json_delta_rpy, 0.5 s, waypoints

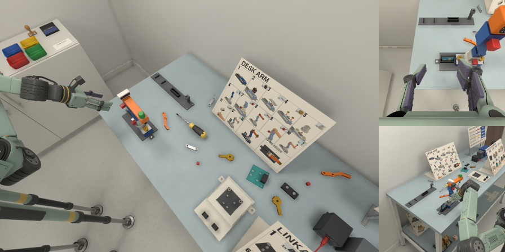R 580 -179 175, 52 -33 -79, -54 -84 0, 70. Base. Camera 219 -723 795, 47 19 -86, 29 -96 -5

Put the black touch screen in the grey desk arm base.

{"arm": {"position": {"x": -24.3, "y": 34.2, "z": 18.5}, "rotation": {"roll": 0.3, "pitch": 0.5, "yaw": 0.0}}, "base": {"forward": -0.1, "left": -0.2, "turn_left": 0.0}}
